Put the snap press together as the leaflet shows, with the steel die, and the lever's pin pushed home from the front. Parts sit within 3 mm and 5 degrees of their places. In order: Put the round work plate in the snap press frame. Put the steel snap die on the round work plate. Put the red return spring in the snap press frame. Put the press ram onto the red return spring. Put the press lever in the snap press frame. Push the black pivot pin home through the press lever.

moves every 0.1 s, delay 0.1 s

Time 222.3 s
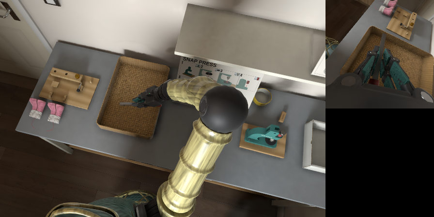C570 R477786368433574507510500600012e542643301

R501499499 B500500435
B500500430
B500500424
B500500422
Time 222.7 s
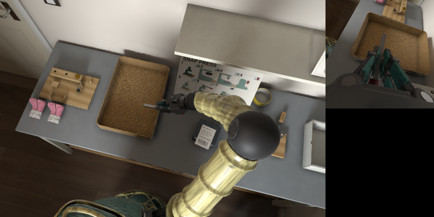C570 R509786360435574520529500596012e559643281

B500500419
B500500418
R500499500 B500500417
B500500419
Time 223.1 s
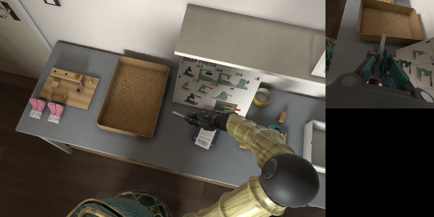C570 R544786343442574535552500586012e574643253

B500500422
B500500426
B500500431
B500500436
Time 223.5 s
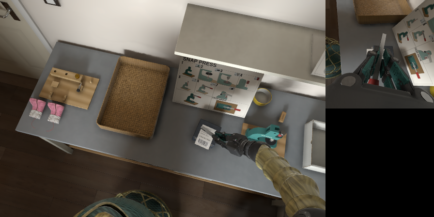C570 R572786319451574547570500572012e581643226

B500500443
B500500451
R498499501 B500500459
B500500468
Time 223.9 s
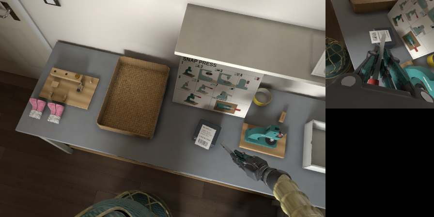C570 R588786298460574554581500559012e582643206

R499499501 B500500478
B500500488
R499500502
hold
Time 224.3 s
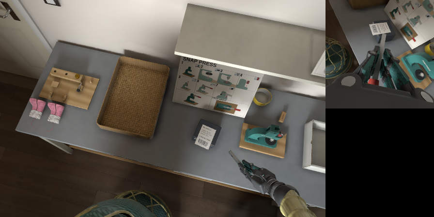C570 R593786291463574557584500555012e581643201

R499499501
hold
hold
hold
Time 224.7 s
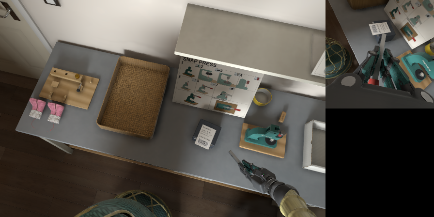C570 R593786291463574556584500555012e581643201

R505499501500499500500
R511498503500498500500
R522497506501496501500
R533496509501494501500
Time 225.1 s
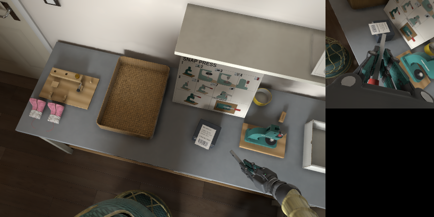C570 R596785292461573556582500557012e583644204

R543496512502492501500
R548496513502491501500
R551495513502491501500
R551495513501491501500
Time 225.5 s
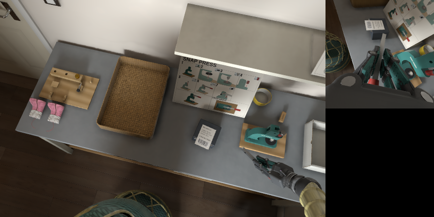C570 R615784297453571552575500567012e591651211

R551495514501491501500
R550496514502491501500
R550496514502491501500
R550496515502491501500e524534522
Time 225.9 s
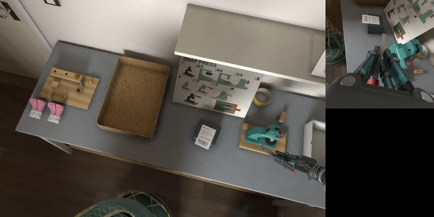C570 R637782303445569547564500576012e602664219

R549496518501491501500e523537525
R548497521501491502500e525542526
R546498524502492502500e525547527
R541501527502493502500
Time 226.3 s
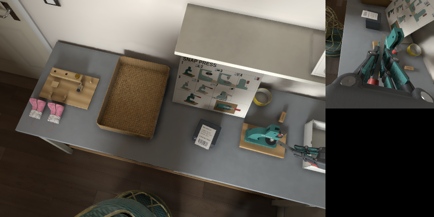C570 R661780311436566538551501586012e612682230

R522506529502494501500
R502509529501496501500
R490507522501498500500
R488503512
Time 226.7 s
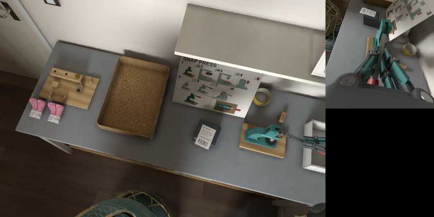C570 R667784321432565534545501589012e616695240

R492501504
hold
hold
hold
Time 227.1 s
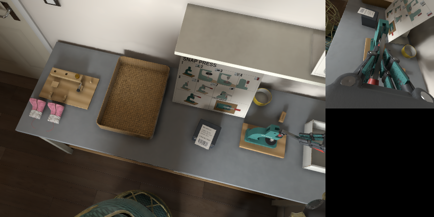C570 R665784323432565535545500589012e616694240

R499498500500500500500
hold
R498499500
R497499501
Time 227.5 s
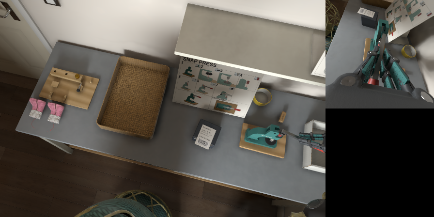C570 R665784323432564535545500589012e616694240

R495499502
R494499502
R495499501
R497498500
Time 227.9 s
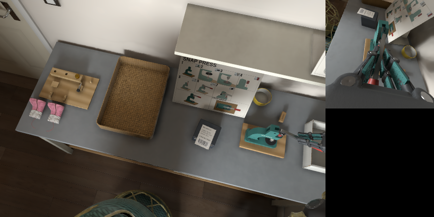C570 R663785324432564535545500589012e615693240

R498499499
R498499498
R498499497
R498499496
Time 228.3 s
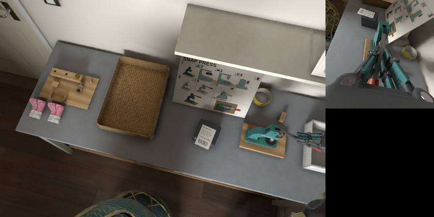C570 R662784324432564535545500589012e615692240

R498499499500497500500
R499499505500493500500
R499499511500488500500
R499499515500484500500
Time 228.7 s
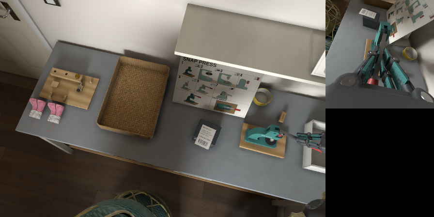C570 R662785324430564530540500592012e615697244

R499499512500487500500
R499499506500494500500
hold
R498498500
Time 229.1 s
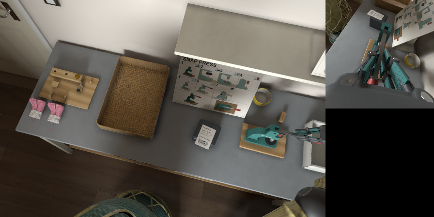C570 R662785328426564520526500597012e615703249

R498499501500500500500
R498499502500500499500
R497497501499500498500
R493495501499500495500
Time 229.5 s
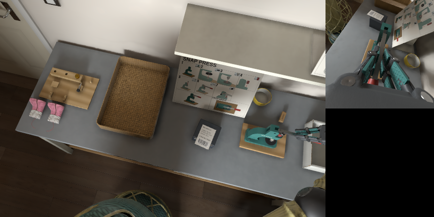C570 R662785329426565520526500597012e615702250

R490494503498500493500
R486495504498500493500
R485497504
R487500503500500499500
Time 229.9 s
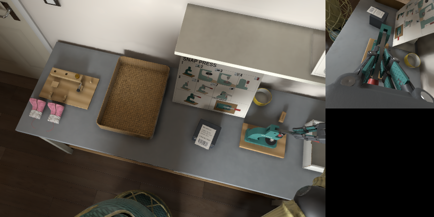C570 R657783330432571518526500597012e610694250

R491501502501500503500
R493501502501500505500
R497501501501500505500
R499500500501500504500
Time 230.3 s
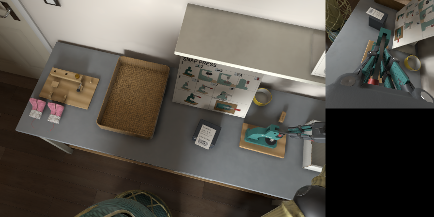C570 R654784331429568519526500597012e611695250

hold
hold
hold
R498499500500500500520
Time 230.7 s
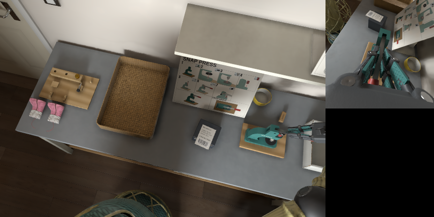C570 R654785331428566520526500597012e611696250

hold
hold
hold
hold
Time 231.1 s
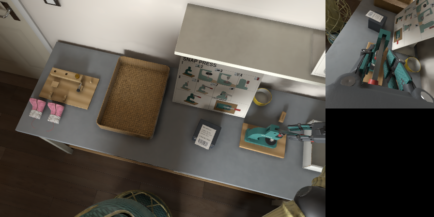C570 R653784331428566520526500597032e611695250

hold
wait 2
R501494500
R502488499
R503482499
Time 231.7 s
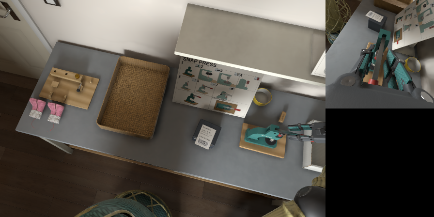C570 R654783331428566520526500597032e611695249

R503477499
R496472497500504499500
R485472493500508499500
R469480488499513498500e478448476
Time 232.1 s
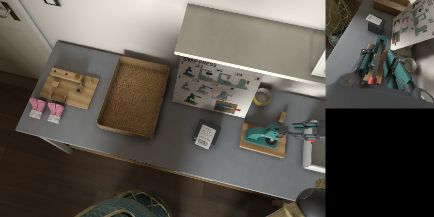C570 R653773330429567523530500595032e608685244

R456494485499516498500e471443473
R449501484499518498500e469445470
R449504483499518498503
R451506484498518498500
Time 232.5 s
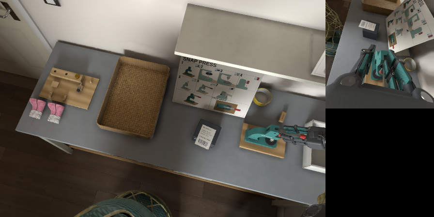C570 R634771324438569538552500585032e596662232

R452510487498518498500
R452513489498518498500
R452516491498518498500
R452517490498519498500
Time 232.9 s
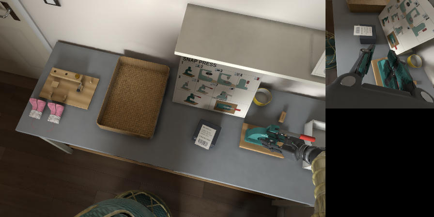C570 R611777318454571553576500565035e584649223

R454517490498518499500
R458516491498516499500
R466515493498514499500
R476510495498510499500e499497489
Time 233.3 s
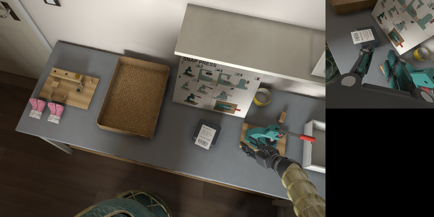C570 R595783315468573560588500547035e581645215

R485506497499506500500e500499494
R493502499e500500498
R497500500
hold
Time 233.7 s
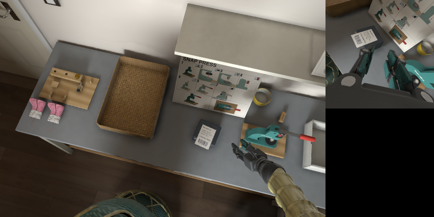C570 R590786314473574562592500540035e581645213

hold
R500500500
B500500504
B500500513
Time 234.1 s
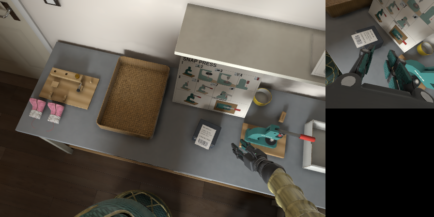C570 R589786314473574561592500540035e581645214

B500500523
R498500502 B500500533
B500500542
B500500550
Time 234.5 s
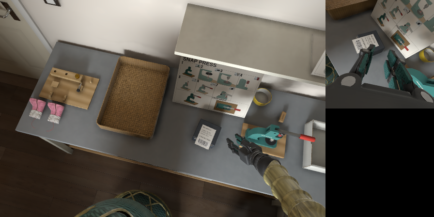C570 R581786324468574559588500547035e580645225

R499499501 B500500558
B500500564
B500500570
R499500500 B500500575
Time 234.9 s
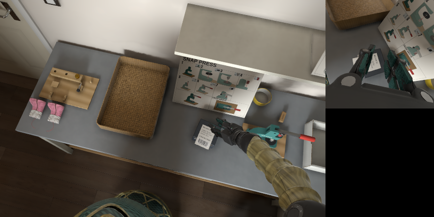C570 R558786345458574553579500562035e575645249

B500500579
R499500501 B500500581
B500500583
B500500582
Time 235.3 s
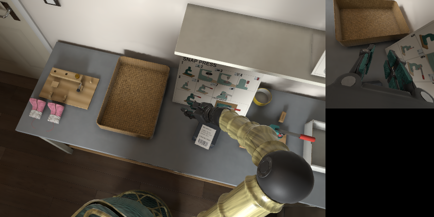C570 R523786366447574541562500579035e562645277

B500500581
B500500579
B500500575
B500500570
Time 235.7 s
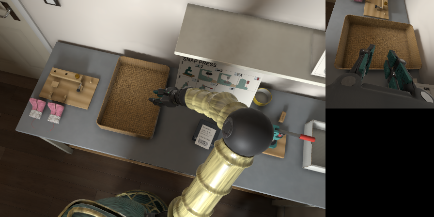C570 R484786378439574527541500591035e543645300

B500500565
B500500558
R501500499 B500500551
B500500543
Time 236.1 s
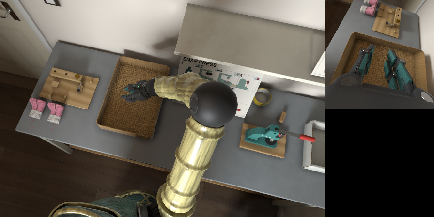C570 R452786380435574516524500597035e526645314

R501499499 B500500533
B500500524
B500500514
R502500500
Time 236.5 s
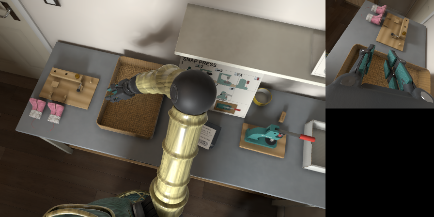C570 R437786379434574510515500599035e518645319

R502500500
hold
hold
hold
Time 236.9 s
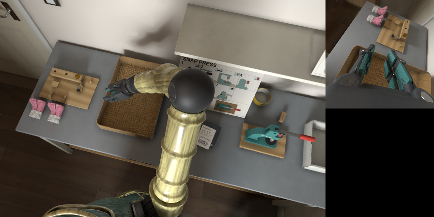C570 R437786379434574509514500599035e518645319

R498501501500502499500
R495502502500504499500
R490504503500508497500
R486505505499512496500
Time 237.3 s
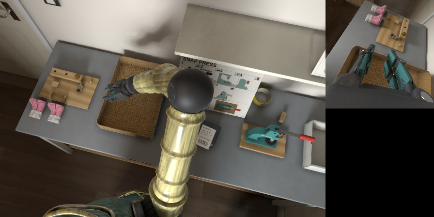C570 R436787380435575512519500598035e517645319

R482507507499515495500
R479508508499517495500
R479509508498517495500e507514518
R479510508497518495500e524526529
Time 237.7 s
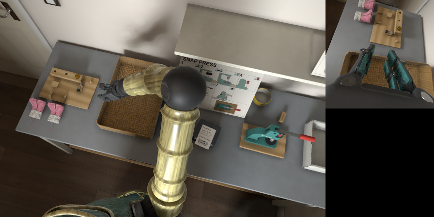C570 R428790383445580524540500592035e514648324

R479509508497518495500e528533534
R479508509498518496500e513528529
R478507509498518497500
R477507507498518497500
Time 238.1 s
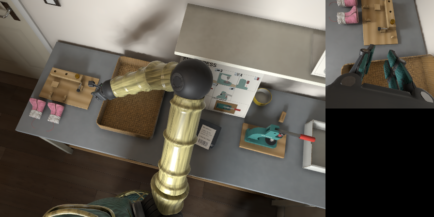C570 R419794387458584534563501577035e517658335

R477507507498518497500
R479509508497518497500
R479509509497518497500
R478508508497518498500
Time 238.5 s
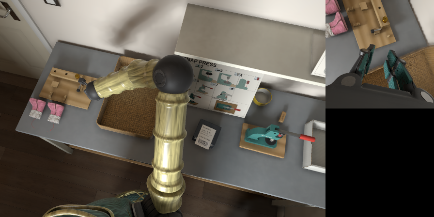C570 R410798390472588539582500557035e501660339

R477508507497518498500
R478509508496518498500
R478510508496518498500
R478510508496518499500
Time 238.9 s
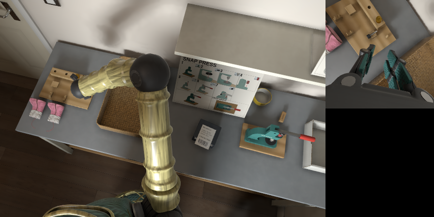C570 R400801394486591540594500533035e486664342

R478510507496518499500
R479510507496518499500
R479511508496518499500
R479511508495518500500
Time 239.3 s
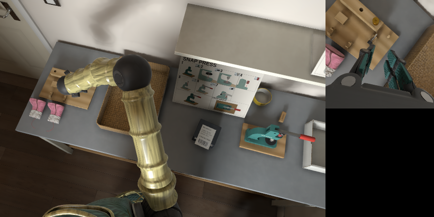C570 R391806397498593536600500506035e473671345

R479512508495517501500
R480515507495517501500
R482523505496514501500
R486528504497510501500e477523507
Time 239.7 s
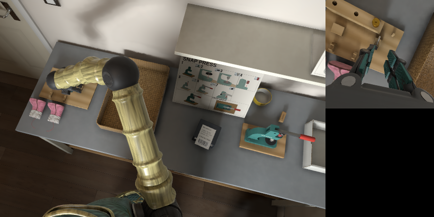C570 R382812400505596528598500481035e464682350

R493524503498506500500
R497515501
R500507500
R500502499
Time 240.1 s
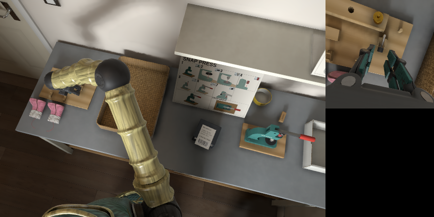C570 R379821401507597525596500473035e459687352

hold
hold
R500504499
R501510499500501501500
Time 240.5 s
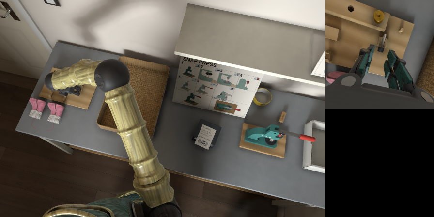C570 R379822401507597525596500474035e459687352

R500517498
R500520498
R500517498
R500511499
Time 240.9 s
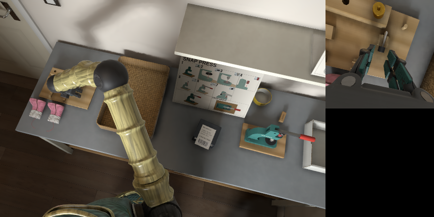C570 R380829400507597525596500473035e457691353

hold
hold
R499500500
R499500500500500500465
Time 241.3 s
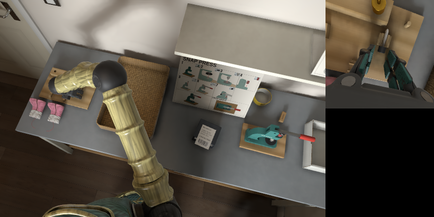C570 R379831400506597525596501473035e456692353

hold
hold
hold
hold
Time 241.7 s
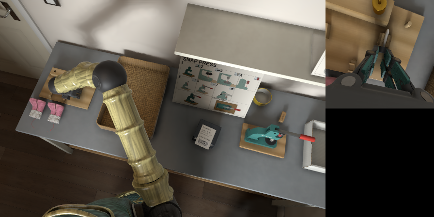C570 R379831400506597525596501473016e456692353

hold
R500494500
R501487499
R503477499501499500500
R507469499501497500500
R517461498502493499500
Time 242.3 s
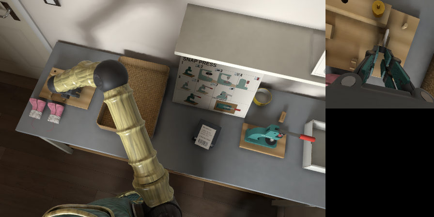C570 R380824400506596526597501474016e460686351

R528460497503489499500
R538464495504485499500
R544471495504483499500
R547478494504482499500e548471488
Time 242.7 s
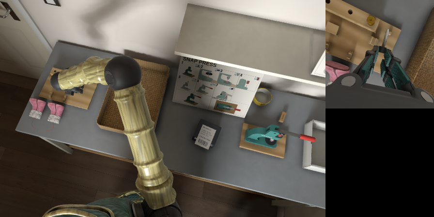C570 R393808398502595532600501492016e478671346

R547483494503482500500e549476489
R548485494503482500500e553480490
R548485494503482500500
R548485495503482501500
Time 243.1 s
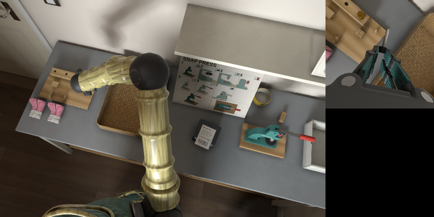C570 R416800396491592537597501523016e500662341

R548486495503482501500
R547486494504482501500
R546485493504482501500
R546485493504482502500
